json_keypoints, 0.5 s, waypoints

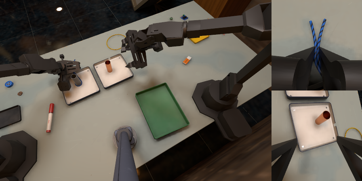R 308 -90 950, 33 41 -85, 93 2 37, 66. L 441 192 812, 54 -9 -84, -15 -99 1, 7. Camera -100 -18 1448, 43 -13 -89, -28 -96 0
{"right": {"points": [269.2, -140.0, 1051.6, 268.5, -91.0, 934.0, 348.5, -89.5, 965.5]}, "left": {"points": [376.8, 202.6, 912.5, 439.1, 178.9, 811.8, 443.2, 205.5, 811.6]}}

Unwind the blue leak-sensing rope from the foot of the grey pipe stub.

{"right": {"points": [269.2, -140.1, 1051.5, 268.5, -91.1, 933.9, 348.4, -89.6, 965.4]}, "left": {"points": [329.6, 174.8, 1087.5, 393.3, 153.8, 987.4, 396.7, 176.3, 987.4]}}
